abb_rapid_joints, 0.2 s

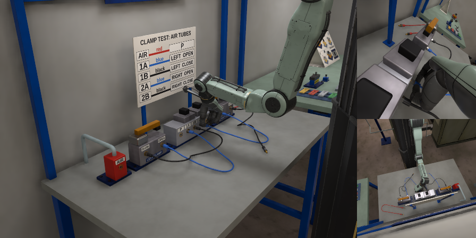R joints 37 7 92 -25 -93 87, 412 -339 51, 18 12 -98, -55 -81 -20, 0, tips 23 42 128, 24 68 130, 8 54 76, -13 52 67. Torso joints 829. Base. Camera 407 1104 689, 9 -92 -38, -100 -8 -2
MoveAbsJ [36.7,6.6,92.0,-25.2,-93.0,86.5], vmax, fine, tool0;
g_MoveTo 0.1;
Set_thumb [23.2,42.0,127.8];
Set_index [24.5,68.1,130.3];
Set_middle [8.1,54.4,75.7];
Set_ring [-13.4,52.0,66.8];
Set_torso [828.8];
Set_base [0.0,0.0,0.0];

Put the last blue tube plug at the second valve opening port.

MoveAbsJ [36.7,6.5,92.1,-25.2,-92.9,86.5], vmax, fine, tool0;
g_MoveTo 0.0;
Set_thumb [23.7,42.9,127.3];
Set_index [25.0,66.6,130.3];
Set_middle [8.2,54.3,75.8];
Set_ring [-13.4,52.1,66.7];
Set_base [0.1,0.0,0.0];
